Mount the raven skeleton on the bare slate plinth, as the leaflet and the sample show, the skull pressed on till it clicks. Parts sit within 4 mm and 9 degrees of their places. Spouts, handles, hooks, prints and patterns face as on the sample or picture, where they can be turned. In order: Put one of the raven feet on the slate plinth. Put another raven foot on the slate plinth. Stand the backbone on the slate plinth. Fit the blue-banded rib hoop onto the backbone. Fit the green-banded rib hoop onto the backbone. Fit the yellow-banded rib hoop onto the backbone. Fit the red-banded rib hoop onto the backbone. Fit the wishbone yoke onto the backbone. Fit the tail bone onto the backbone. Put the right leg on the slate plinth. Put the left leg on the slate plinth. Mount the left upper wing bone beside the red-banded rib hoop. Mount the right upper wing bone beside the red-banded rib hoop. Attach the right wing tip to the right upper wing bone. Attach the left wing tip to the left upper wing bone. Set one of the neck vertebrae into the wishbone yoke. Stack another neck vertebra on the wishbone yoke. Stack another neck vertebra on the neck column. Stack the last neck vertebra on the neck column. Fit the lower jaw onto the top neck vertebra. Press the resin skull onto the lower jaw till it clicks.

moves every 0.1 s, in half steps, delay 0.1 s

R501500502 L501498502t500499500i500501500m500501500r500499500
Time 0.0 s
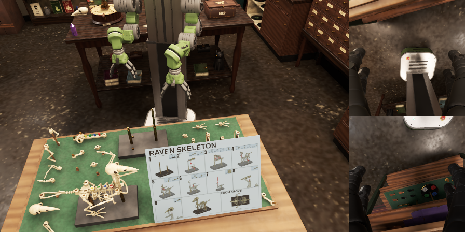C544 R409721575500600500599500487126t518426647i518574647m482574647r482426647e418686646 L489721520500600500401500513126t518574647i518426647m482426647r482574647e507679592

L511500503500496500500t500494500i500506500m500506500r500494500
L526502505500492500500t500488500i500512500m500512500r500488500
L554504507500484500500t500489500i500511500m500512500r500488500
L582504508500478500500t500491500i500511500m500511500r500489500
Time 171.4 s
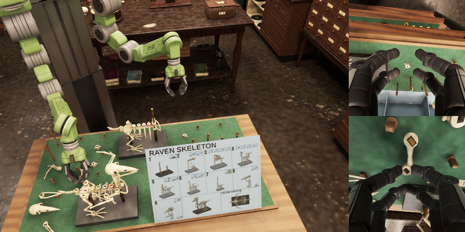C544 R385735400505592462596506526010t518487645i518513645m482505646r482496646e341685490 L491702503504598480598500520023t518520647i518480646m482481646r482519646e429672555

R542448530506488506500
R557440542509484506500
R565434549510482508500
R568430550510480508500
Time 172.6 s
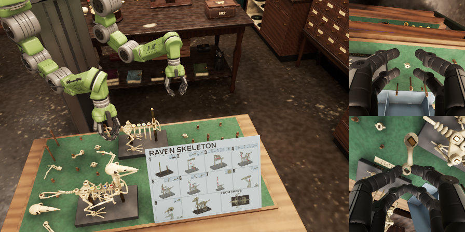C544 R423696428504598480579509561010t518487645i518513646m482505646r482496646e362665483 L491702503504598480598500520023t518520647i518480646m482481646r482519646e429672555

R575446557511480503500
R578450558511478503500
R578456558511478503500
R579460559510480501500
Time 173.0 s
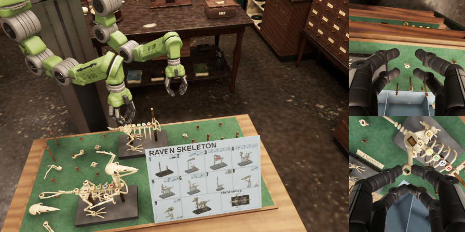C544 R439686439503599489568506573010t518487645i518513646m482505646r482496646e373654482 L491702503504598480598500520023t518520647i518480646m482481646r482519646e429672555

R580466561510480501500
R583468562512478500500
R580472561512478500500
R572492556509482499500e552462508 Le502502499
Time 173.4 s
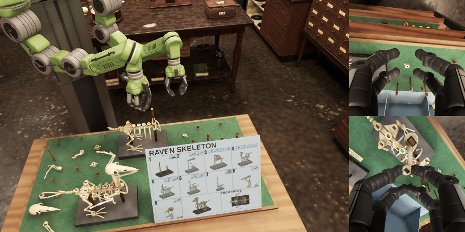C544 R456679452502600497557502582010t518487645i518513646m482505646r482496646e386643483 L491702503504598480598500520023t518520647i518480646m482481646r482519646e429672555

R562520547508484497500e543482509
R542552533505488497500
R523570519503494498500
R507566507
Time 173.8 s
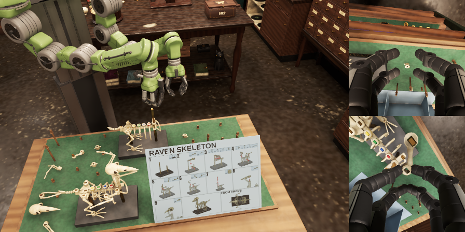C544 R468685461502600501548498588010t518487645i518513646m482505646r482496646e395639485 L491703503504598480598500520023t518520647i518480646m482481646r482519646e429673555

R498546501501500497500
R496524500
hold
hold
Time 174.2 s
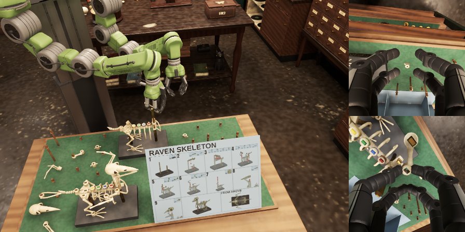C544 R469694462503600502548497588010t518487645i518513646m482505646r482496646e395645485 L491702503504598480598500520023t518520647i518480646m482481646r482519646e429672555

hold
hold
R496498498
R493498497
hold
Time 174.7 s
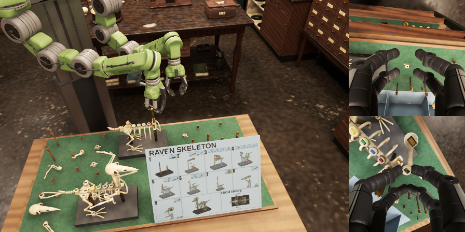C544 R469693461503600502548497588010t518487645i518513646m482505646r482496646e395646485 L491703503504598480598500520023t518520647i518480646m482481646r482519646e429672555

hold
hold
hold
R496502498
R495506496
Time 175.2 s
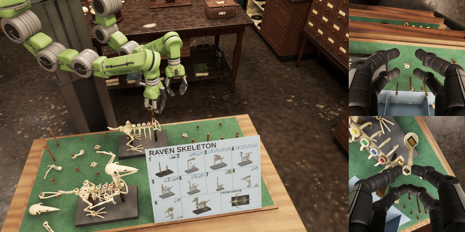C544 R469694461503600502548497588010t518487645i518513646m482505646r482496646e395646485 L491702503504598480598500520023t518520647i518480646m482481646r482519646e429672555

R494508494499502503500
R492508495
R492508495499502503500
R492510495
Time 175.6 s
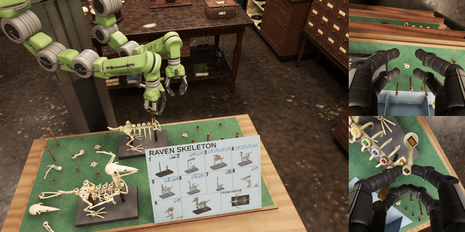C544 R468695460501600502549498587010t518487645i518513646m482505646r482496646e395646485 L491702503504598480598500520023t518520647i518480646m482481646r482519646e429672555

R494508494498504501500
R494508494
R494508494499502503500
R492510495499502503500
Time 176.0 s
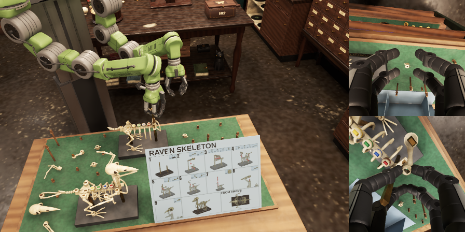C544 R468698459500600501550499586010t518487645i518513646m482505646r482496646e395647484 L491702503504598480598500520023t518520647i518480646m482481646r482519646e429672555

R493510497
R494510499
R496508500
R496510500
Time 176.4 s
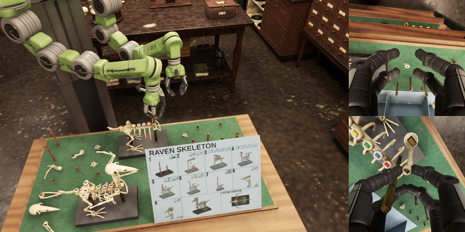C544 R467700458499600501551500586010t518487645i518513646m482505646r482496646e395647484 L491702503504598480598500520023t518520647i518480646m482481646r482519646e429672555

R497510502
R497510502
R497512499
R496514498
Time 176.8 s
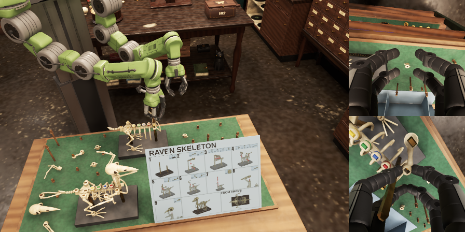C544 R467702458499600501551500586010t518487645i518513646m482505646r482496646e395648484 L491702503504598480598500520023t518520647i518480646m482481646r482519646e429672555

R496514498
R494516499
R494518499
R496514498
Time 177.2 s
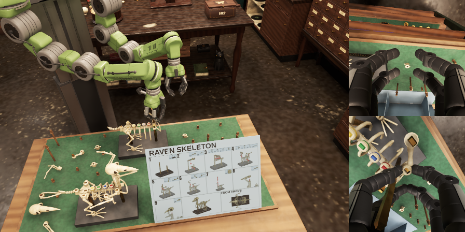C544 R467704458499600501551500586010t518488645i518513646m482505646r482496646e395649484 L491702503504598480598500520023t518520647i518480646m482481646r482519646e429672554

hold
hold
R496502500
R497498499t500513494i500479490m500479488r500522488
Rt500505499i500493498m500492497r500508497
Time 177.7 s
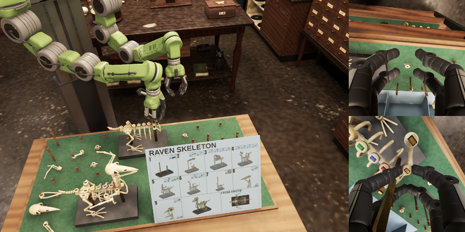C544 R467705458499600501551500586010t518488645i518513646m482505646r482496646e395650484 L491702503504598480598500520023t518520647i518480646m482481646r482519646e429672554

Rt500499500i500501500m500501500r500499500
Rt500499500m500501500
R496500500t500498499i500501499m500501499r500499499
Rt500498500i500501500m500502500r500498500
Rt500494500i500505500m500507500r500493500
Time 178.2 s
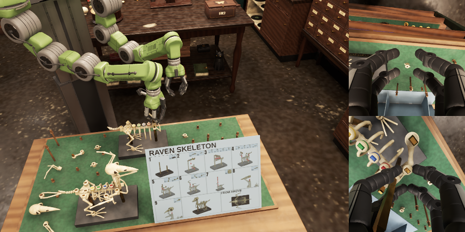C544 R467705458499600501551500586014t518486645i518516646m482508646r482493646e395650484 L491702503504598480598500520023t518520647i518480646m482481646r482519646e429672554

Rt500494501i500507501m500511500r500488500
Rt500496501i500505501m500510500r500489500
Rt500500501i500501500
R496496500i500498500
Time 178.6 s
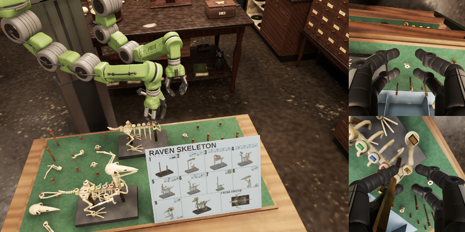C544 R467705458499600501551500586026t518480646i518522646m482517646r482484646e395650484 L491702503504598480598500520023t518520647i518480646m482481646r482519646e429672555

R496482500
R496462500r500499500
R496432500t500499500
R496410500
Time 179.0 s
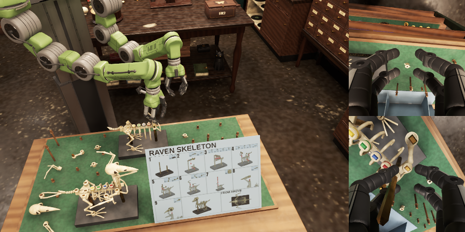C544 R467701458499600501551500586023t518481647i518520646m482520646r482480646e395648484 L491702503504598480598500520023t518520647i518480646m482481646r482519646e429672555

R496398500
R494402501
R481430500500494500500
R463464497502488499500
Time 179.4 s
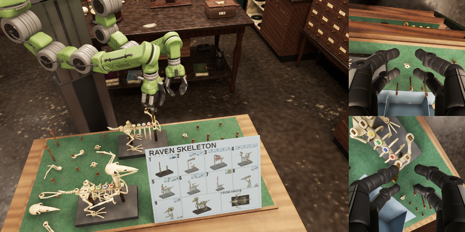C544 R467683458500600501551500586024t518480647i518520646m482520646r482480646e396638484 L491702503504598480598500520023t518520647i518480646m482481646r482519646e429672555

R434500492503478501500
R410522487502470499500
R393534486502466499500
R387536485502464499500e409532512 Le502502499
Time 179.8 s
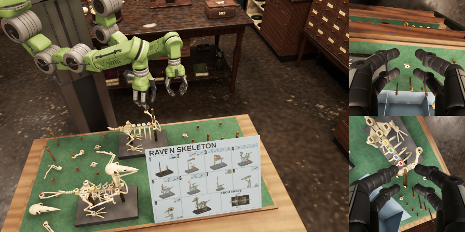C544 R456680457501600501539498592024t518480647i518520646m482520646r482480646e387640484 L491703503504598480598500520023t518520647i518480646m482481646r482519646e429672555

R386538486502462499500
R386538486502460499500
R386540486500460500500e411536520
R386538483500460500500e420544519 Le503500498
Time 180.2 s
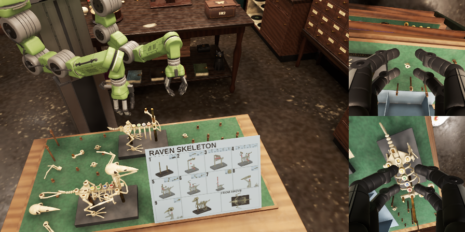C544 R434687454502600503513497599024t518480647i518520646m482520646r482480646e367647488 L490702503504598480598500520023t518520647i518480646m482481646r482519646e429673555

R386540483502462499500
R387540485502462499500
R397548486500462500500
R407558487500462500500
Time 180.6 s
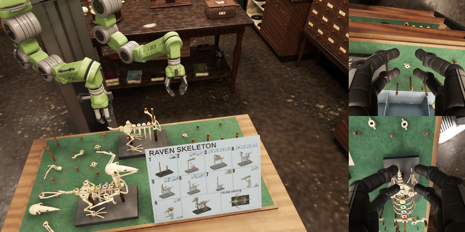C544 R411695450504600504486497599024t518480647i518520646m482520646r482480646e350655492 L491702503504598480598500520023t518520647i518480646m482481646r482519646e429673554

R421574486501462497500
R428586486501462497500
R434592484499460498500
R434592484499460498500
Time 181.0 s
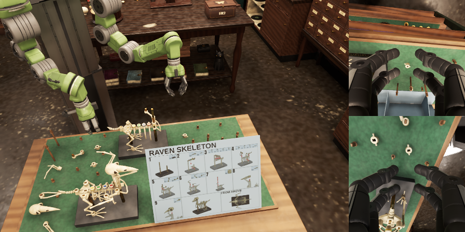C544 R395709447504600505460497592024t518480647i518520646m482520646r482480646e339663498 L491702503504598480598500520023t518520647i518480646m482481646r482519646e429673554

R438588487500462496500
R442582489500466496500
R454562491498474497500
R468540494497484499500
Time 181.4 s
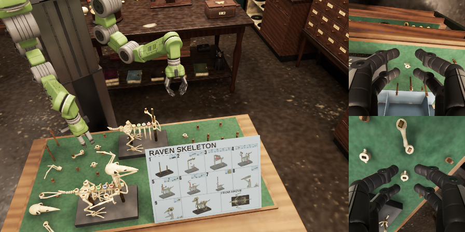C544 R382727444505600507437498578024t518480647i518520646m482520646r482480646e334669502 L491702503504598480598500520023t518520647i518480646m482481646r482519646e429673554

R485520498497492499500
hold
hold
R498498501
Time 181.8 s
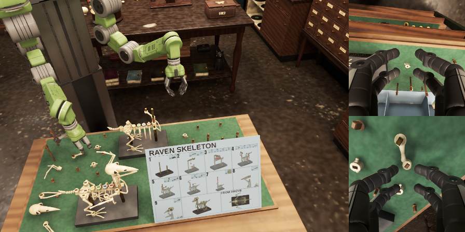C544 R378733443506600506431499572024t518480647i518520646m482520646r482480646e333671504 L491702503504598480598500520023t518520647i518480646m482481646r482519646e429673554

hold
hold
hold
R499500503
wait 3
R498508501
R498518501502500499500
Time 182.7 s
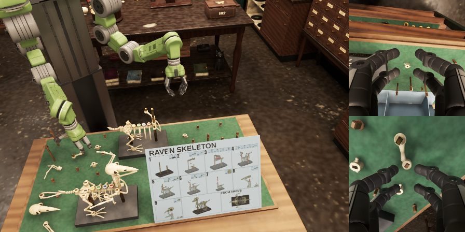C544 R378733443505600506431499573024t518480647i518520646m482520646r482480646e333671504 L491702503504598480598500520023t518520647i518480646m482481646r482519646e429673554

R497524502
R498522501
R498514501
hold
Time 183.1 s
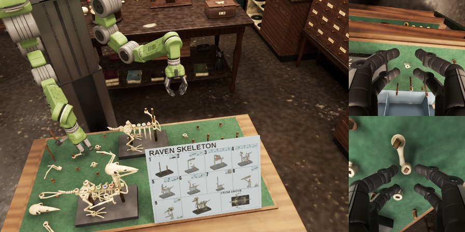C544 R378738443506600507431499573024t518480647i518520646m482520646r482480646e333673503 L491702503504598480598500520023t518520647i518480646m482481646r482519646e429673554

hold
Rt500503500i500498500m500498500r500502500
Rt500505500i500495500m500496500r500505500
Rt500505500m500496500
Rt500505500i500495500m500496500r500505500
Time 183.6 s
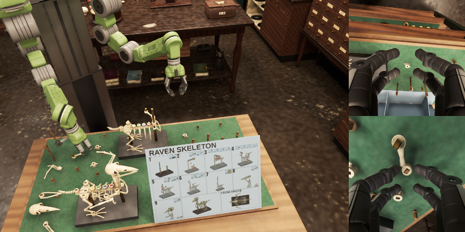C544 R378738443506600507431499573018t518483647i518517647m482517646r482483647e333673503 L491702503504598480598500520023t518520647i518480646m482481646r482519646e429673554

Rt500505500i500495500m500496500r500505500
Rt500501500i500499500m500496500r500505500
Ri500500499m500496500r500505500
Rt500499499i500500499m500496500r500505500
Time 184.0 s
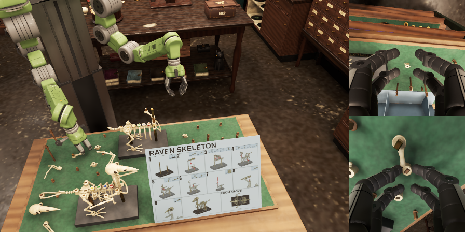C544 R378738443506600507431499573014t518486647i518516647m482513646r482488647e333673503 L491702503504598480598500520023t518520647i518480646m482481646r482519646e429673554

Rm500496500r500505500
Rm500495500r500505500
Rm500495500r500504500
Rm500495500
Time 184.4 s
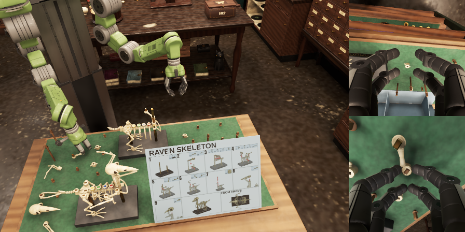C544 R378738443506600507431499573015t518485646i518516646m482508647r482494647e333673503 L491702503504598480598500520023t518520647i518480646m482481646r482519646e429673554

Rt500507498i500490497m500490496r500510495
Rt500515494i500479491m500480489r500521488
R498498501t500520490i500471485m500473482r500529481
R498492501r500528482
R498484501t500519491r500528483
R498476501m500474484
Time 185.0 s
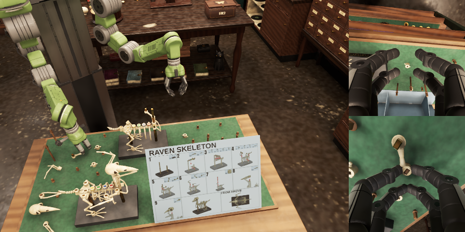C544 R378738443506600507431499573010t518487646i518513646m482505646r482495646e333673503 L491702503504598480598500520023t518520647i518480646m482481646r482519646e429673554

R499470503
R501466502
R507462500
R526452496
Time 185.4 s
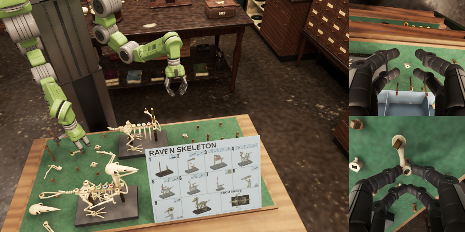C544 R378732443506600507431499573010t518487646i518513646m482505646r482495646e333671504 L491702503504598480598500520023t518520647i518480646m482481646r482519646e429673554

R547440492499500503500e526488470
R566428490e538484458
R575422489498500501500e547476454
R580418488498498501500e553472453
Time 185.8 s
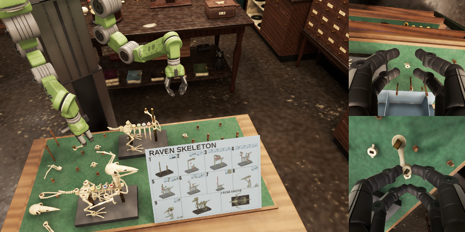C544 R387721442505600506431499573010t518487646i518513646m482505646r482495646e337668498 L490702503504598480598500520023t518520647i518480646m482481646r482519646e429673554

R580416488498498501500e558468453
R580414488498500501500e561456455 Le500502500
R578416489
R582424492498500501500
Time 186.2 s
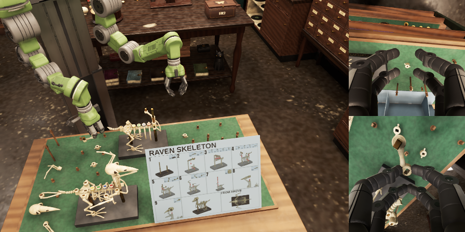C544 R404704439503600505431499572010t518487646i518513646m482505646r482495646e349661489 L491702503504598480598500520023t518520647i518480646m482481646r482519646e429673554

R589432496
R597444506497500499500
R603454511497500499500
R607464516497500499500
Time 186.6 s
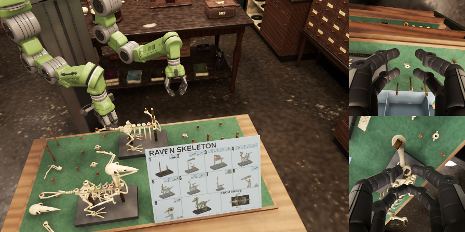C544 R422690438502600504431499572010t518487646i518513646m482505646r482495646e363650482 L491702503504598480598500520023t518520647i518480646m482481646r482519646e429673554

R608468518
R609470520
R608470518497500499500
R608470518
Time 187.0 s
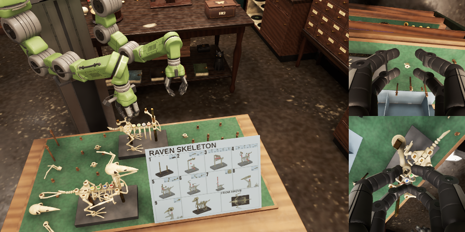C544 R445683442501600503431499572010t518487646i518513646m482505646r482495646e380643478 L491702503504598480598500520023t518520647i518480646m482481646r482519646e429673554

R602474517
R588488514498500497500e568446496 Le503502498
R568510512e550464497
R540542508e531504500 Le505502497
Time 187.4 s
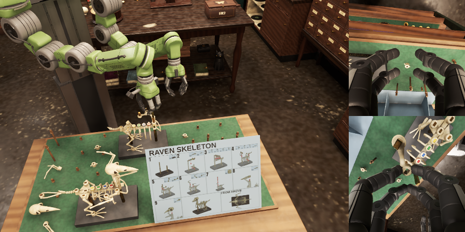C544 R466679445500600502431498572010t518487646i518513646m482505646r482495646e397631476 L491703503504598480598500520023t518520647i518480646m482481646r482519646e429673554

R515568502
R500568500
R496552498
R494528499499500498500
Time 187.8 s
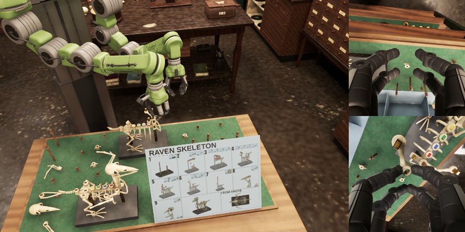C544 R472689446501600502431499572010t518487646i518513646m482505646r482495646e401634477 L491702503504598480598500520023t518520647i518480646m482481646r482519646e429673554

R496510500
hold
hold
hold
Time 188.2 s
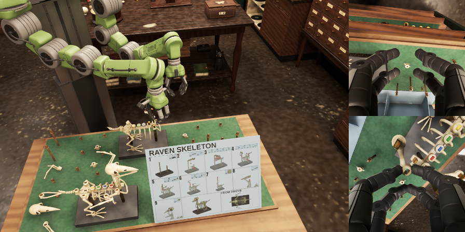C544 R472693446501600501431500572010t518487646i518513646m482505646r482495646e400637477 L491702503504598480598500520023t518520647i518480646m482481646r482519646e429673554

hold
R493498500
hold
hold
